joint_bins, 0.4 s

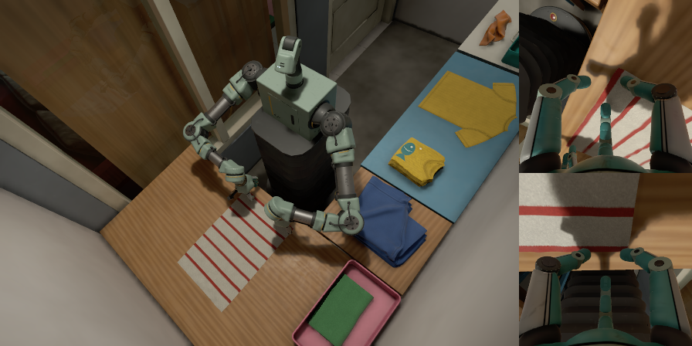R joints 72 16 -92 106 114 -107 -115, 380 -12 819, -14 0 -99, -50 -86 7, 50, tips 0 -33 147, 28 16 147, -29 17 147. L joints 52 46 -64 118 119 -128 -9, 382 227 818, -14 1 -99, 50 86 -7, 50, tips 0 33 146, 28 -16 147, -29 -16 146. Torso joints 357. Base. Camera 647 613 2204, -23 -42 -88, -68 72 -16

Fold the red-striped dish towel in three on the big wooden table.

123 127 129 121 123 129 121 90 128 128 128 128 128 128 128 128 128 123 125 129 123 121 130 123 91 128 128 128 128 128 128 128 128 128 128 128 128 128
